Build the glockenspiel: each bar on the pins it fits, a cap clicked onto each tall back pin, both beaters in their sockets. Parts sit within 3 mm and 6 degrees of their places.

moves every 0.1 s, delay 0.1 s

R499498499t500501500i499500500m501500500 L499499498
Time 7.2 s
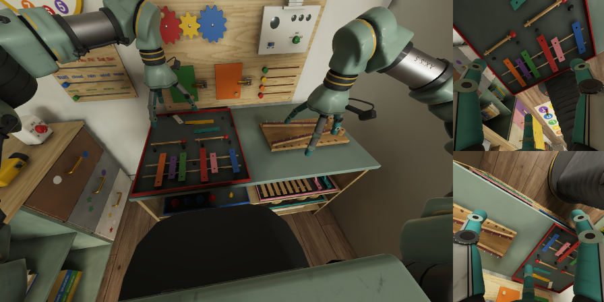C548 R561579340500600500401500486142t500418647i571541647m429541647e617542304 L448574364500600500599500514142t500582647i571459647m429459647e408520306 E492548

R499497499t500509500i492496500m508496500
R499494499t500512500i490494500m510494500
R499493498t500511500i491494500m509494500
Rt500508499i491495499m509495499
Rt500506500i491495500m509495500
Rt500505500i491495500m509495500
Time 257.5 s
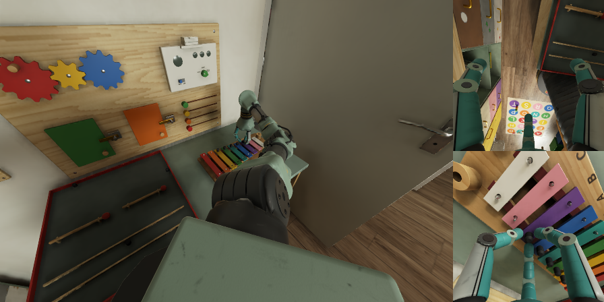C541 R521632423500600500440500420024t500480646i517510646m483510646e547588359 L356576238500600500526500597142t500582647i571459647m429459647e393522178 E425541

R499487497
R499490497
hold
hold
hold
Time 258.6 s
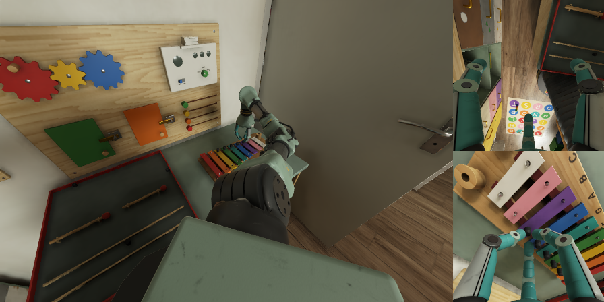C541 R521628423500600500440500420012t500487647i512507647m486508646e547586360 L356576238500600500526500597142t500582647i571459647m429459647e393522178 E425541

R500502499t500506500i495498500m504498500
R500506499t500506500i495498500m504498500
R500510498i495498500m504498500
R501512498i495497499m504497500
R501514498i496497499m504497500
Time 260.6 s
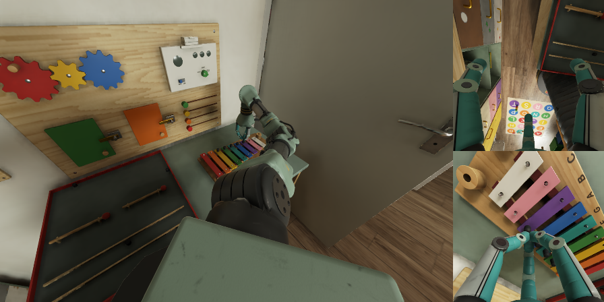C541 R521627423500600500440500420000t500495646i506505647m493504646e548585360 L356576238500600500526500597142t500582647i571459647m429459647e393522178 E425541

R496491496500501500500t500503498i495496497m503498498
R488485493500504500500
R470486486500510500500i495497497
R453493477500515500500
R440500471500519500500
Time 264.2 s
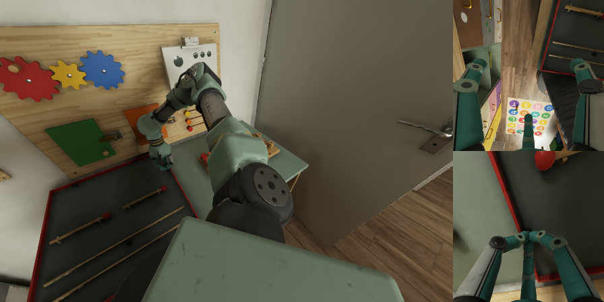C541 R423639378500600500402500518000t500494646i506505647m493504647e479537369 L356576238500600500526500597142t500582647i571459647m429459647e394522178 E425541

R495501500
R492500500t500504498i493496497m506496497
R491500501t500506497i492495496m507496496
R490500501
R491500501e485503495
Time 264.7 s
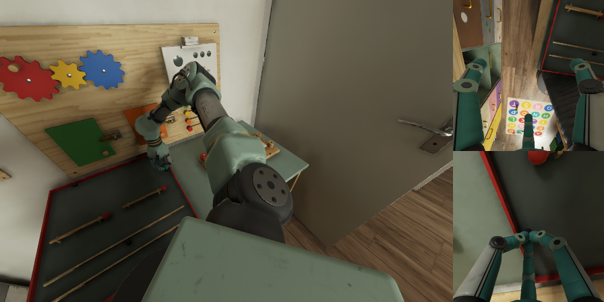C541 R419639379500600500402500518000t500494646i506505647m493504646e475537367 L356575238500600500526500597142t500582647i571459647m429459647e394522179 E425541

R491500501i492494495e483500493
R492500501e481499492
R492500501t500507497e483499492
R495500500i491494495e487500494
hold
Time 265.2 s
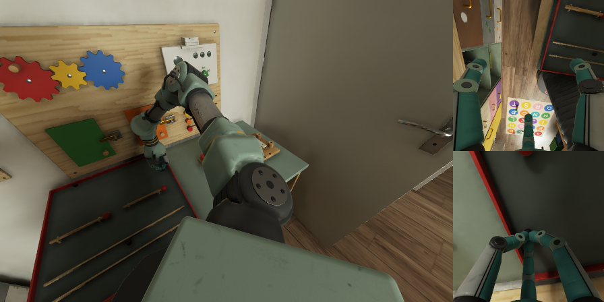C541 R416640380500600500402500518000t500494646i506505647m493504646e469536365 L356576238500600500526500597142t500582647i571459647m429459647e394522179 E425541

hold
hold
R502496499t500507497i492494495
R502492499t500502499i496496497m503498498
R501490499t500492500i505501499m495502499
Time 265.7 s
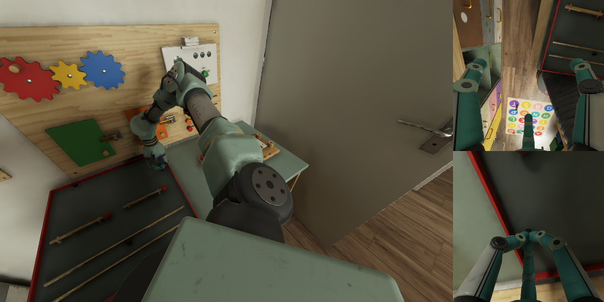C541 R416639380500600500402500518000t500494647i506505647m493505646e469536364 L356576238500600500526500597142t500582647i571459647m429459647e394522179 E425541

R501490499t500486500i511505499m491505500
Rt500487500i511505500m491505500
Rm493504501
hold
hold
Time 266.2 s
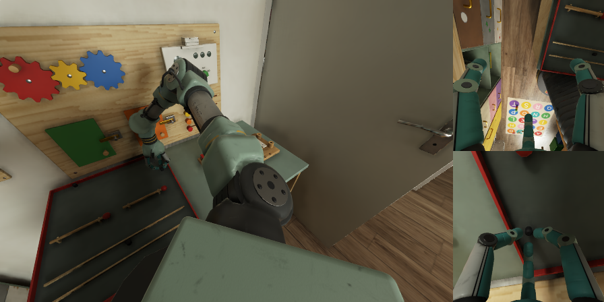C541 R416637380500600500402500518023t500480647i517510647m483510646e470535364 L356576238500600500526500597142t500582647i571459647m429459647e394522178 E425541

hold
R500502499500497500500
R500507499500495500500
R500512498500495500500e487507495
R501513499e481503491
R500510499e479499489
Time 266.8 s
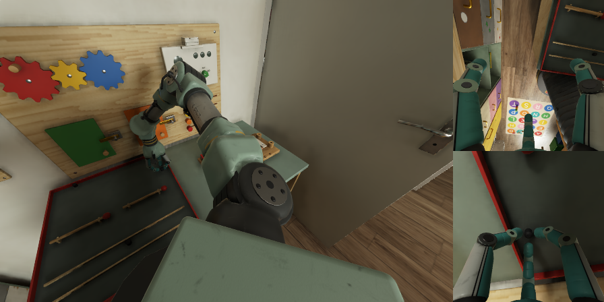C541 R415641379500600500401500513024t500480647i517510647m483510646e467536363 L356576238500600500526500597142t500582647i571459647m429459647e394522178 E425541

R500506500e482499490
Re488501494
hold
R502499499
hold
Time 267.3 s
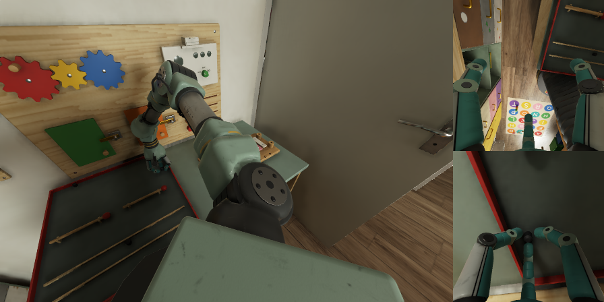C541 R415643380500600500401500513024t500480647i517510647m483510646e464535361 L356576238500600500526500597142t500582647i571459647m429459647e394522178 E425541

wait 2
Rt500505500i495498500m504498500
hold
Rt500505500i495497500m504498500
Rt500505500i495497500m504498500
Rt500505500i495497500m504498500
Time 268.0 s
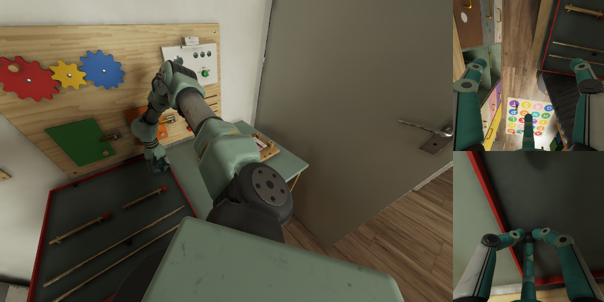C541 R415643380500600500401500513014t500485647i513507647m487508647e464535361 L356576238500600500526500597142t500582647i571459647m429459647e394522178 E425541

Rt500501500i499499500m504497500
Rt500505497i492495495m507496496
R501499499500499500500t500511493i485491489m514491490
Rt500517490i479488485m520489486
Rt500516491
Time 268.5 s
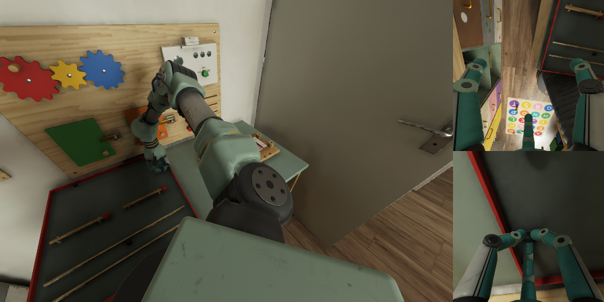C541 R415643380500600500401500512009t500487646i510506646m489506646e464535361 L356576238500600500526500597142t500582647i571459647m429459647e394522178 E425541

Ri481489488m518490489
Ri482488488m518490488
hold
hold
R501485499
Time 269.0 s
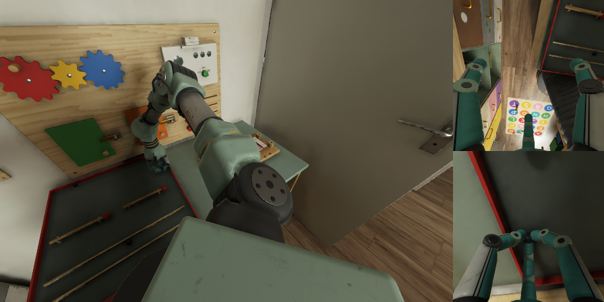C541 R415643380500600500401500512009t500487646i510507646m490507646e464535361 L356576238500600500526500597142t500582647i571459647m429459647e394522178 E425541

R503470500e513487503
R510453503e523475504
R520445506
R535448513501498500500
R548458518500497500500i483487488m517489488
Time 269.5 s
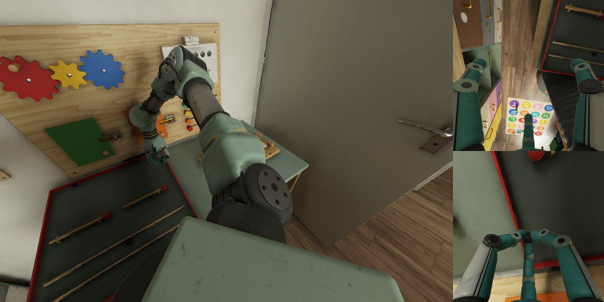C541 R420627382500600500401500512009t500487646i510507646m490507646e474524363 L356575238500600500526500597142t500582647i571459647m429459647e394522178 E425541

R558473523500495500500
R563486525500495500500
R565494525500495499500
R566497525500495499500
R566498525500495499500e558511507
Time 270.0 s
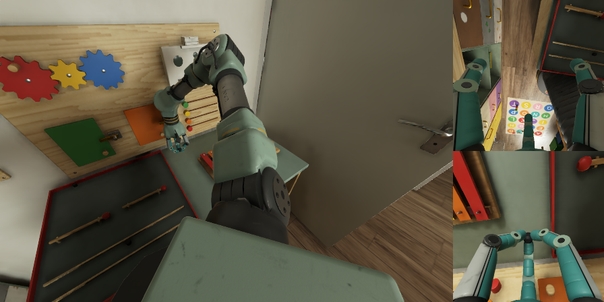C541 R445620392499600500400499505009t500487646i510506646m490506645e501523369 L356575238500600500526500597142t500582647i571459647m429459647e394522178 E425541

R566498525501495499500e555509503
R566499525501495499500e549507500
R566499525501495499500e544502496
R566499525500495500500e538499494
R566499525500495500500
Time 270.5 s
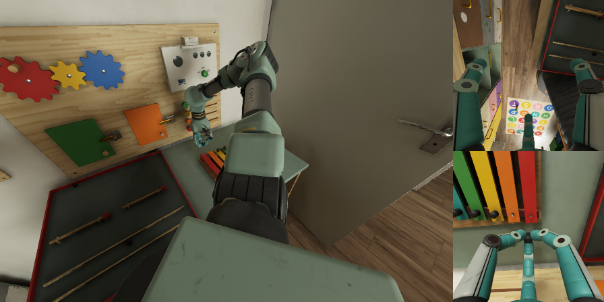C541 R471621403499600500400499498009t500487646i510506646m490506645e522525369 L356576238500600500526500597142t500582647i571459647m429459647e394522178 E425541

R566498526500495499500i483486488
R567498526500495499500
R567498526501496499500
R567498526500495500500m516489489
R566499526501495500500
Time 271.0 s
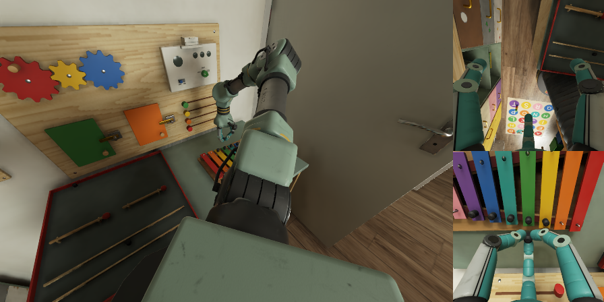C541 R498621414499600500400499491009t500487646i511506646m490506645e534524365 L356576238500600500526500597142t500582647i571459647m429459647e394522178 E425541

R566499526500495500500
R566499525501495499500
R564500525500495499500e517521499
R554509520e514527502
R540518515500497500500e511533504
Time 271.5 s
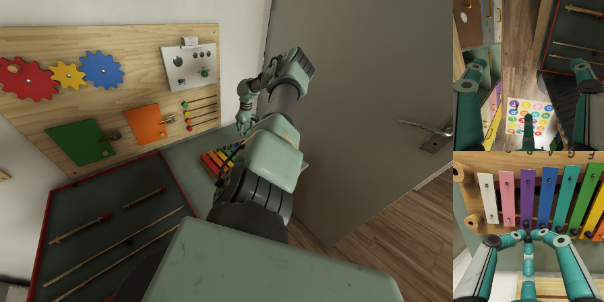C541 R524621425499600500401499484009t500487646i511506646m490506645e543531364 L356576238500600500526500597142t500582647i571459647m429459647e393522178 E425541

R523521508
R511516503
R504508500
R501503499t500516491i483486488m515488489
hold
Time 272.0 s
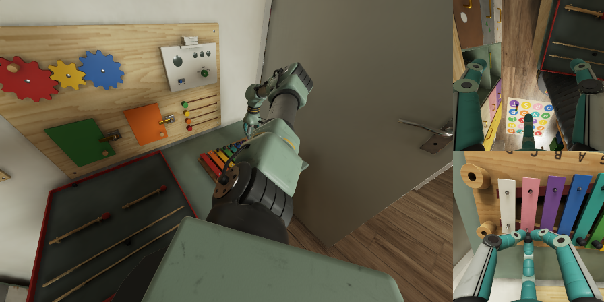C541 R530628427499600500402499482009t500487646i511506646m490506645e544537365 L356576238500600500526500597142t500582647i571459647m429459647e393522178 E425541

hold
hold
R501499499
R501501499
R501503499
R500505499
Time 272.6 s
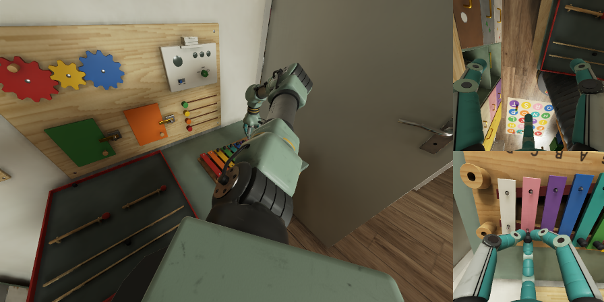C541 R530628428500600500402500483009t500486646i510505646m489505645e544538366 L356576238500600500526500597142t500582647i571459647m429459647e393522178 E425541

R500506499
R500506499
R501506499t500517491i484486489m515489490
R501506499
R501505499
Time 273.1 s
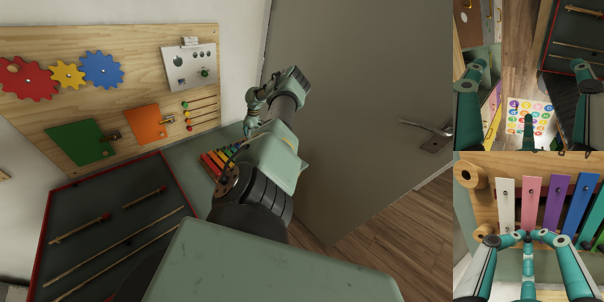C541 R530631428500600500402500483009t500486646i510505646m489505645e543540366 L356576238500600500526500597142t500582647i571459647m429459647e393522178 E425541

hold
hold
R501498498
hold
hold
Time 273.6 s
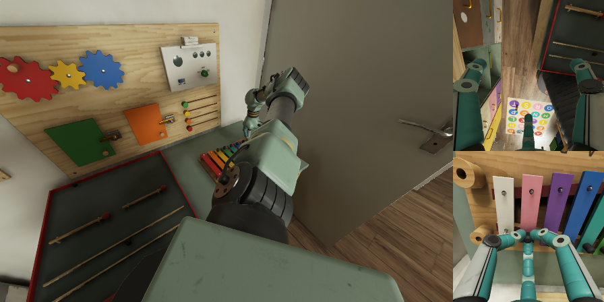C541 R530633428499600500402499483009t500486646i510505646m489505645e543540366 L356576238500600500526500597142t500582647i571459647m429459647e393522178 E425541

Rt500513493i488490492m512491493
Rt500505498i496496498m504497498
Rt500499500i501500500m499500500
Rt500498500i502501500m498501500
Rt500497500i503501500m498501500
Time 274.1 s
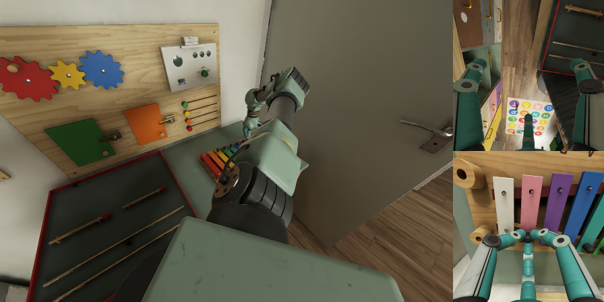C541 R530633428500600500402499483012t500485647i511506647m488506646e543540366 L356576238500600500526500597142t500582647i571459647m429459647e393522178 E425541

Rt500496499i504502499m497502499
Rt500496500i505503500m496503500
hold
R500498499
R500495499
